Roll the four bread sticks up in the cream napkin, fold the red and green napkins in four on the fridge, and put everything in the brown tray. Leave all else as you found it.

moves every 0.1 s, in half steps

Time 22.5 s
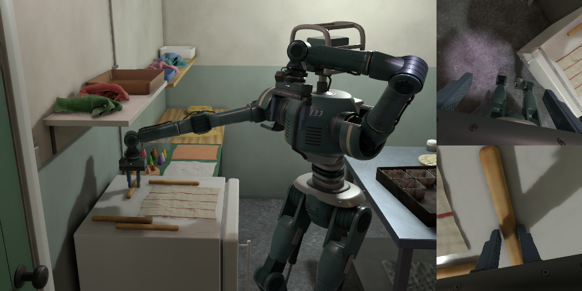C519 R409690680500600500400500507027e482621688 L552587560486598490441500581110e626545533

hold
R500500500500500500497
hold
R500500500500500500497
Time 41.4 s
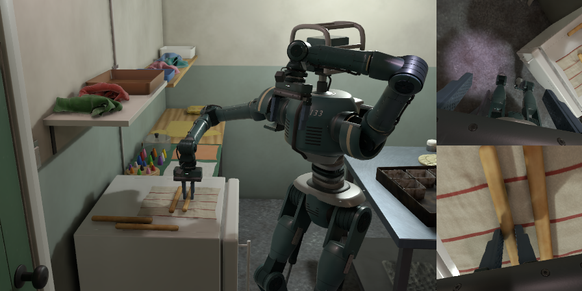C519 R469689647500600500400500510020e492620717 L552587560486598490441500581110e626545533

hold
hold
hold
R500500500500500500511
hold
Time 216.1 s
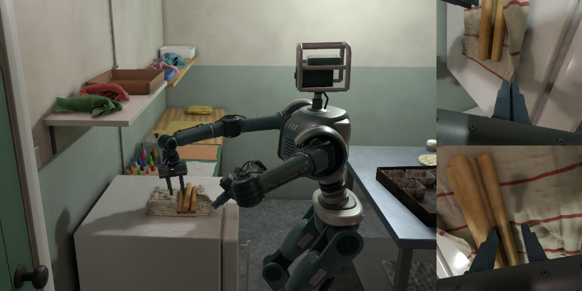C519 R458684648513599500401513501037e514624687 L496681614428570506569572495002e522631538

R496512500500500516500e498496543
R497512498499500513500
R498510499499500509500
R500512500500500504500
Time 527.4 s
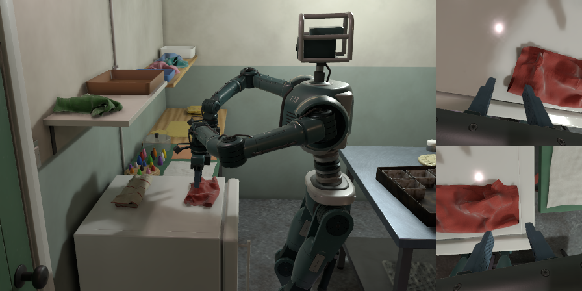C519 R489659696495600500493499600050e537583751 L481666631494600501510499599044e511608560

R500500500
L500500500
hold
hold
hold
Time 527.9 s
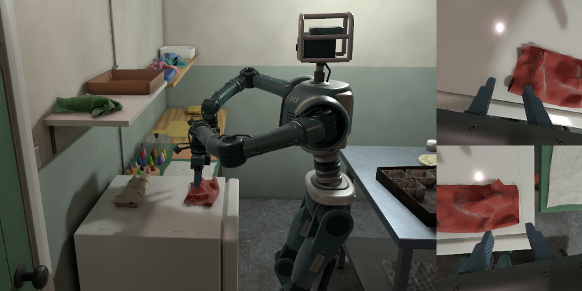C519 R489659696495600500493499600050e537583751 L481666631495600501510500600044e511608560

R495506497500492500496 L495504504500508500497
R490512497500486500489 L493508508500518500500
R486518496501480498500 L491512511498526499494
R483524497501474498494 L489514515498532499488
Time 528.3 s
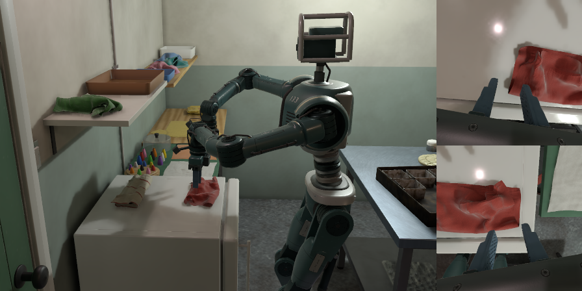C519 R488661695496600500483499599039e535585750 L479668633495600501521500598035e510609562

R481526496501472498500 L488516516499534497500
R481524496501470498493 L486518515499534497495
R481524493501470498500 L486516515498534499500
R480524495501472498493 L486516515500534500494
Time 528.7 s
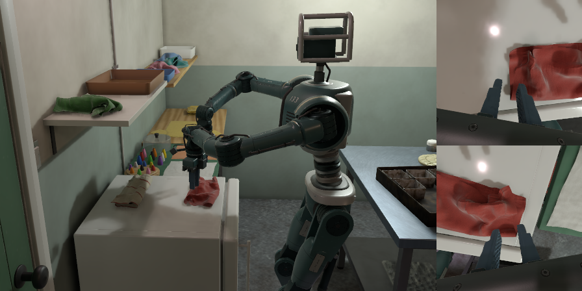C519 R484667694498600500462499593026e532588747 L477671636497600501545501589024e509610567

R481524496501472498500e485506482 L486516515500534500500
R481524496500472500494 L486516515498536499494e496498523
R481524496500472500500 L488514516498536499500
R481526496499472497495 L486514515499534497496
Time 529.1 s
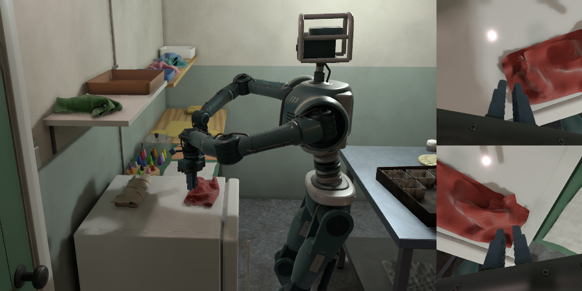C519 R480672694498600500444499583013e529590743 L474674639498600501567501574012e508610572

R481526496499470497500 L486516515499534497500
R481524496501472498500 L487514514498532499500
R486518496501478498500 L491512511500526500500
R490512497500486500500 L495508509500518500500
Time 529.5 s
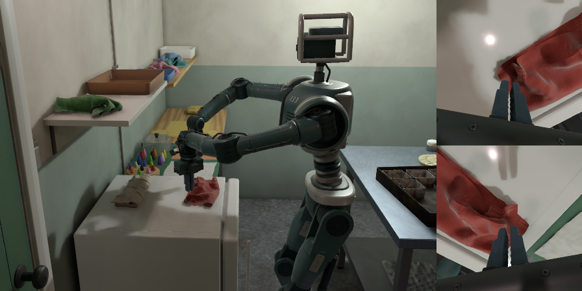C519 R476677693501600500428501570006e526594739 L471678642500600500582500557005e508611577

R497506498500494500500 L496504502500510500500
R498502499500498500504 L499502502500504500504
R500500500500500500504 L500500500500500500504
R500498500500500500503
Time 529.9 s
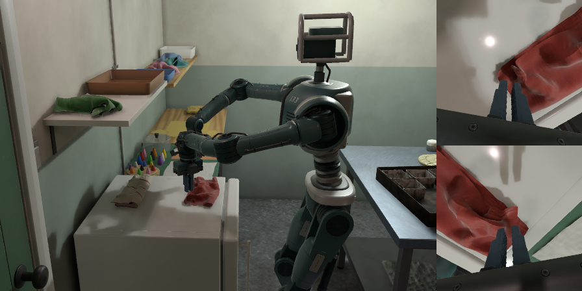C519 R475678693501600500426501568010e526595739 L471678643500600500585500553008e508612578

R500498500500500500497
hold
hold
R494512499500508500500 L499510502500496500503
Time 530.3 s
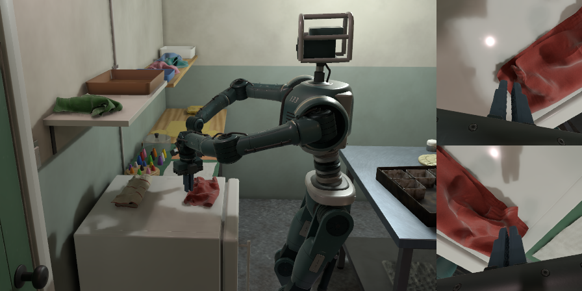C519 R475678692501600500426501568003e526594739 L471678643500600500585500553008e508612578

R488522497500514500495 L499520502500490500492
R482532494500522500500 L500530504500486500500
R481536493500526500500 L498532503500482500500
R485536494500526500500 L498530503500482500500
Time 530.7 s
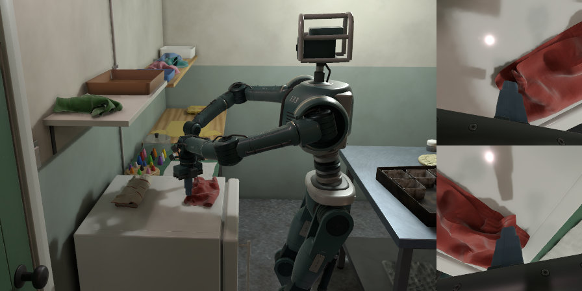C519 R472684692501600500437501578000e524599735 L471683644500600500579500561000e509615580

R490530497500524500500 L499526502500484500500
R495522497502516501500 L501522503500490500500
R497518498 L500518500
R499516497 L500516500
